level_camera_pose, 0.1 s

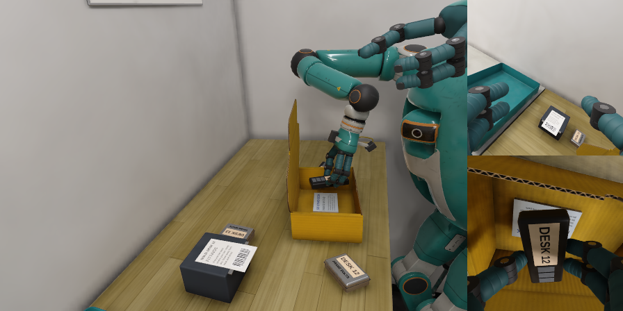R 221 432 785, -37 93 0, 0 0 -100, 37, tips 0 -27 145, 12 27 146, -12 27 147. L 192 67 414, -96 29 -3, -9 -20 98, 76, tips 0 47 145, 12 -46 146, -12 -46 146. Base. Camera 522, -5 39 92, 99 13 0
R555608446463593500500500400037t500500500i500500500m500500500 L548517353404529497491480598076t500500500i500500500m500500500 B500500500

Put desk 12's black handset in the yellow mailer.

R553617447463593500499500400022t500522492i500482495m500482495 L548517354404529497491480598076
